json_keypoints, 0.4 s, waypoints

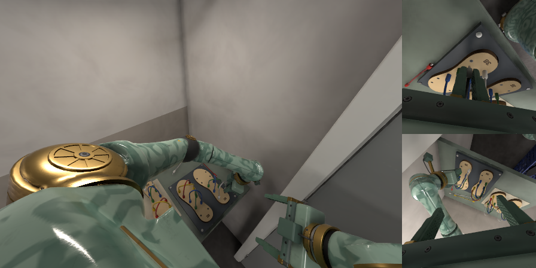R 311 37 305, 18 63 -76, -83 -32 -46, 100. L 432 226 59, -20 35 -91, -87 -50 0, 11. Base. Head 46 39. Camera 91 61 707, 54 56 -63, 72 -70 0
{"right": {"points": [289.3, -38.3, 396.6, 360.4, 56.0, 332.9, 260.8, 17.6, 278.0]}, "left": {"points": [456.2, 183.4, 168.6, 418.9, 217.9, 58.9, 445.8, 233.4, 59.0]}, "base": [0.0, 0.0, 0.000], "head": [0.799, 0.682]}

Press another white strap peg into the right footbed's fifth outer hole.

{"right": {"points": [289.5, -38.6, 396.5, 360.5, 56.0, 333.0, 260.5, 18.1, 278.4]}, "left": {"points": [453.6, 188.8, 157.4, 422.5, 220.4, 45.5, 439.9, 230.4, 45.3]}, "base": [0.1, -0.3, 0.001]}
